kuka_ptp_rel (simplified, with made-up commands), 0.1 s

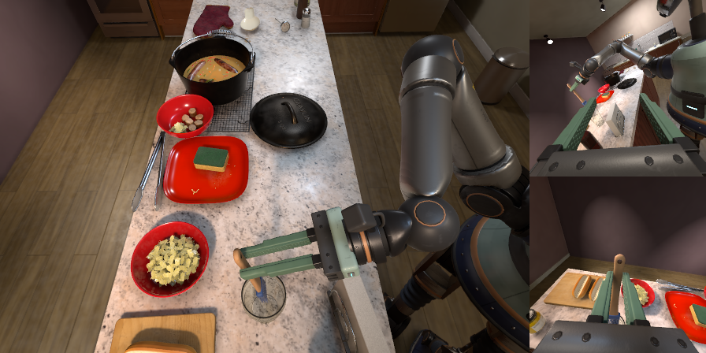R joints -6 133 19 113 -120 69 92, 509 -454 1263, 73 -61 -31, -64 -76 0, 17. L joints 66 22 -22 86 -48 90 -61, 392 47 1260, -41 -91 -7, -84 40 -36, 80. Torso joints 333. Camera 581 -348 1655, -40 -40 -83, -69 72 -2

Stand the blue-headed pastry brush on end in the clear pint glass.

R: PTP_REL {A1 -1.57, A2 -0.72, A3 -0.75, A4 1.57, A5 -2.79, A6 0.28, A7 2.85}
R: GRIP(0.6)
